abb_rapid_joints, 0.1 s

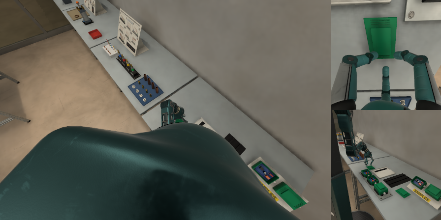R joints -27 4 93 -40 -92 -98, 406 88 47, 0 0 -100, -53 84 0, 42, tips 0 -30 152, 26 15 151, -24 14 151. Torso joints 836. Base. Camera 88 25 859, 39 19 -90, 43 -90 0
MoveAbsJ [-27.3,4.0,92.9,-39.8,-91.9,-98.2], vmax, fine, tool0;
g_MoveTo 41.7;
Set_thumb [0.0,-30.2,151.6];
Set_index [26.0,15.0,150.9];
Set_middle [-23.6,13.6,151.2];
Set_torso [835.5];
Set_base [0.0,0.0,0.0];

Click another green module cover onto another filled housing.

MoveAbsJ [-27.1,4.2,92.5,-39.8,-91.8,-98.3], vmax, fine, tool0;
g_MoveTo 50.7;
Set_thumb [0.0,-33.6,152.8];
Set_index [29.4,17.0,152.9];
Set_middle [-29.1,16.5,152.7];
Set_base [0.2,0.0,5.0];
